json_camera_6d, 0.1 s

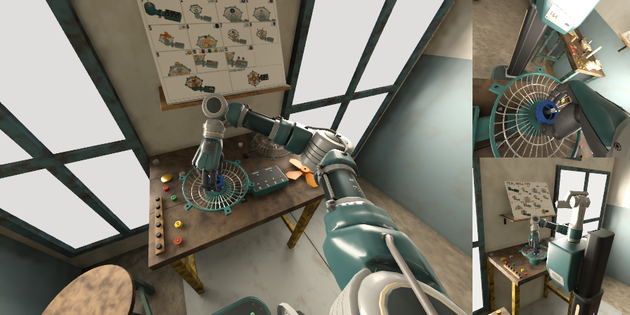R -66 73 508, 1 75 66, -25 64 -72, 45, tips 15 15 125, 23 76 126, 6 75 125, -10 42 56, -22 42 51. Base. Head -21 43. Camera 499, -2 -75 -66
{"arm": {"position": [-0.066, 0.073, 0.508], "rotation": [0.967, 0.161, -0.196, -0.254, 0.642, -0.723], "gripper": 0.045, "thumb": [0.015, 0.015, 0.125], "index": [0.023, 0.076, 0.126], "middle": [0.006, 0.075, 0.125], "ring": [-0.010, 0.042, 0.056], "little": [-0.022, 0.042, 0.051]}, "base": [0.000, 0.000, 0.000], "head": [-0.364, 0.759]}

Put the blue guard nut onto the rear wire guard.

{"arm": {"position": [-0.066, 0.075, 0.509], "rotation": [0.967, 0.162, -0.197, -0.255, 0.642, -0.723], "gripper": 0.030, "thumb": [0.017, 0.037, 0.120], "index": [0.022, 0.064, 0.123], "middle": [0.006, 0.063, 0.122], "ring": [-0.011, 0.042, 0.057], "little": [-0.021, 0.042, 0.051]}, "base": [0.000, 0.000, 0.000], "head": [-0.364, 0.759]}
